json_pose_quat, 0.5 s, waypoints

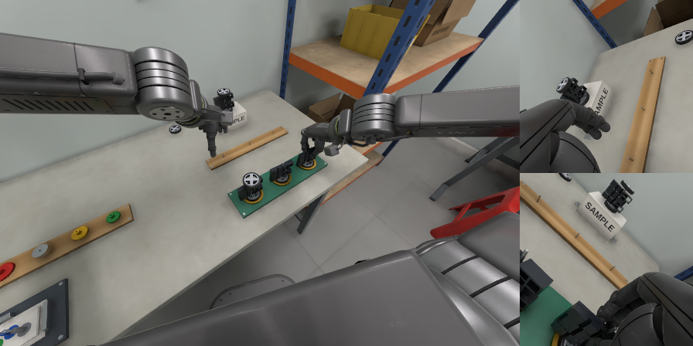R 431 -247 860, 5 -2 -100, 95 31 4, 7, tips 14 28 104, 20 47 105, 6 48 105, -8 36 47, -18 35 42. L 463 0 933, 0 0 -100, -93 36 0, 74, tips 12 4 104, 20 -82 105, 6 -83 106, -9 -34 55, -18 -33 50. Base. Camera 125 -20 1223, 59 -15 -80, -25 -97 0
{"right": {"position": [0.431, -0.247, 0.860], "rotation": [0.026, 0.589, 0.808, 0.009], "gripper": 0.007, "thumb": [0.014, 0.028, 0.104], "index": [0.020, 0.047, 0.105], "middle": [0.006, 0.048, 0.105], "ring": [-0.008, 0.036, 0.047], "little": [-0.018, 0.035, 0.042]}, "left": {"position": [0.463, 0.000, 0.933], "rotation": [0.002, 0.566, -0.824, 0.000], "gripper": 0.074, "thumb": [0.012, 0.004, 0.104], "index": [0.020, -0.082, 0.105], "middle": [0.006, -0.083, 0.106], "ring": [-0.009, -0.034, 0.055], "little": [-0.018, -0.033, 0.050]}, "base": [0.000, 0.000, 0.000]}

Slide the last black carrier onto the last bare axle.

{"right": {"rotation": [0.026, 0.587, 0.809, 0.007], "gripper": 0.010, "thumb": [0.014, 0.026, 0.104], "index": [0.020, 0.048, 0.105], "middle": [0.006, 0.050, 0.105]}, "left": {"position": [0.502, 0.025, 0.920], "middle": [0.006, -0.083, 0.105], "ring": [-0.008, -0.034, 0.055], "little": [-0.018, -0.033, 0.049]}}
